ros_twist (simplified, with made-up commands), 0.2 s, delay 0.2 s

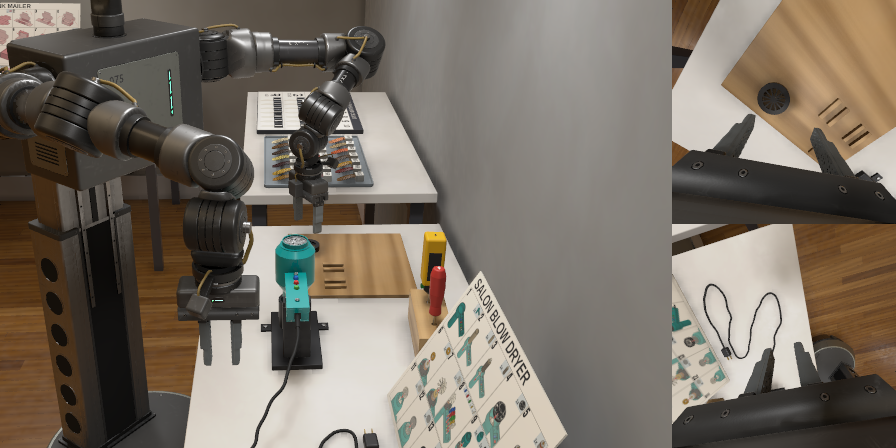R 670 -366 251, 0 0 -100, -78 -62 0, 29. L 308 337 100, 0 0 -100, 93 -37 0, 78. Base. Camera 1314 -1043 900, -50 75 -43, 82 56 2

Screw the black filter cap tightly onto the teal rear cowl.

right_twist: {linear: {x: 0.000, y: 0.000, z: 0.000}, angular: {x: 0.00, y: 0.00, z: 0.00}}
right_gripper: {position: 0.029}
left_twist: {linear: {x: -0.006, y: 0.008, z: -0.041}, angular: {x: 0.02, y: 0.01, z: 0.03}}
left_gripper: {position: 0.078}
cmd_vel: {linear: {x: 0.000, y: 0.000}, angular: {z: 0.00}}
